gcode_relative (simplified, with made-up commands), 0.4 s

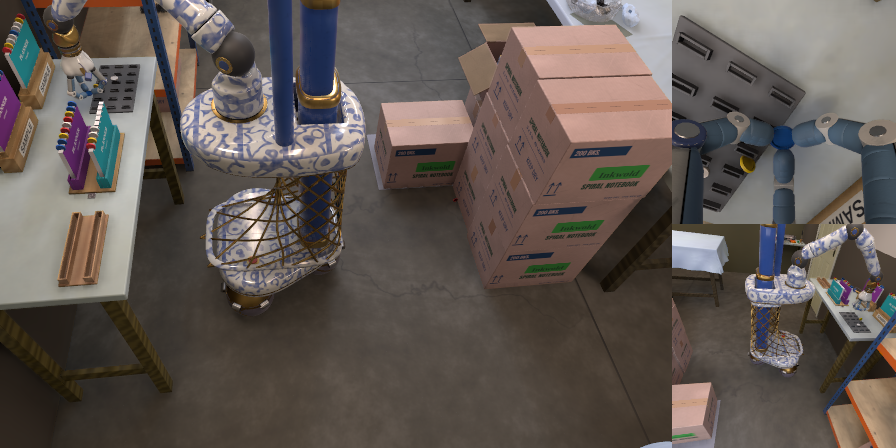R 530 -178 817, 0 4 -100, 100 4 0, 18, tips 0 -18 132, 14 8 132, -14 8 132. Base. Camera -21 1178 1915, -12 -58 -80, -99 12 6

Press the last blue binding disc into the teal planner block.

G91 G1 X-8.6 Y12.6 Z0.3 A7.3 B-2.3 C6.4 S2.5
M100 (index) 0.5 -1.2 -0.1
M100 (middle) -1.3 -0.1 -0.4
